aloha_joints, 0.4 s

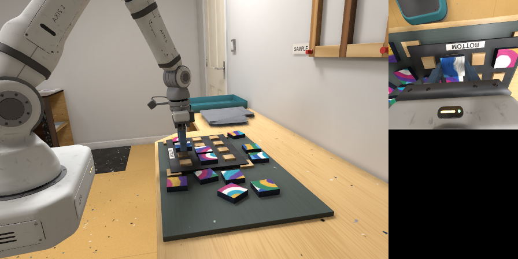R joints -32 32 119 -1 28 37, 445 243 864, 0 0 -100, 8 100 0, 53. Torso joints 509. Base. Camera 311 -566 1156, 21 94 -28, 97 -23 -6
[-0.567, 0.566, 2.085, -0.013, 0.488, 0.654, 0.48, 0.509, 0.000, 0.000, 0.000]

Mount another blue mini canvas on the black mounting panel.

[-0.567, 0.595, 2.091, -0.014, 0.454, 0.665, 0.41, 0.509, 0.000, 0.000, 0.000]
